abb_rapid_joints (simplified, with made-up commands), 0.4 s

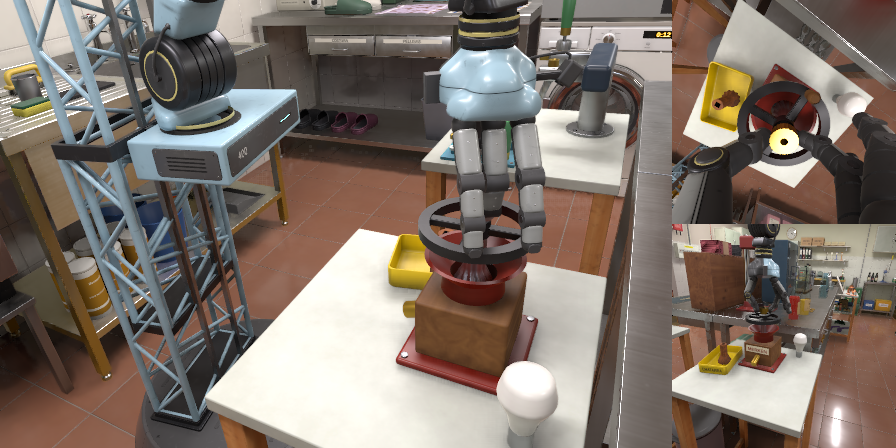R joints 18 23 -11 106 6 51 39, 618 -277 1070, 0 0 -100, 33 -94 0, 29, tips 0 -27 176, 30 95 176, 0 25 178, -30 95 176. Torso joints 520. Camera 647 -838 1357, -31 81 -50, 95 31 -8
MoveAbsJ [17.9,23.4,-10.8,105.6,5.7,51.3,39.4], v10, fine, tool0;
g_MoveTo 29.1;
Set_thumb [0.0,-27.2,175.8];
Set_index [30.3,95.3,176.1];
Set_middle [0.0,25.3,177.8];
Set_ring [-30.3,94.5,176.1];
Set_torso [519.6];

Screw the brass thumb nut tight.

MoveAbsJ [10.4,24.2,-20.1,105.6,10.4,51.7,77.2], v100, fine, tool0;
g_MoveTo 14.5;
Set_thumb [0.0,-13.3,170.8];
Set_index [30.3,95.7,175.8];
Set_middle [0.0,4.9,170.7];
Set_ring [-30.3,94.4,176.8];
